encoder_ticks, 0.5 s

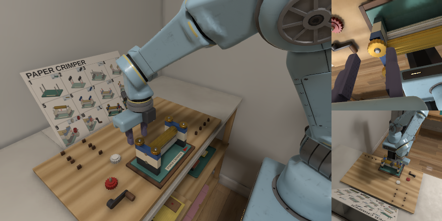R joints -62 39 -57 106 19 67 156, 499 185 949, -1 -2 -100, -9 -100 2, 39. Torso joints 477. Camera 207 479 1277, 50 -69 -52, -81 -59 2
1339,2487,1399,3258,2262,2810,3821,39,477

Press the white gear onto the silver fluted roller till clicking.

1476,2621,1574,2971,2003,2976,3452,50,477
